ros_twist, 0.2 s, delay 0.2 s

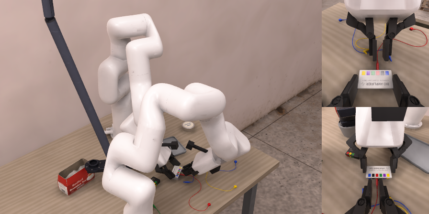R 296 -18 48, -68 33 -66, 44 90 0, 14. L 237 21 26, 64 -31 -71, -44 -90 0, 69. Camera -12 -1328 1215, 12 83 -54, 99 -15 -1

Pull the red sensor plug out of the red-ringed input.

right_twist: {linear: {x: -0.015, y: 0.011, z: -0.028}, angular: {x: 0.00, y: 0.00, z: 0.00}}
right_gripper: {position: 0.014}
left_twist: {linear: {x: 0.000, y: 0.000, z: 0.000}, angular: {x: 0.00, y: 0.00, z: 0.00}}
left_gripper: {position: 0.060}
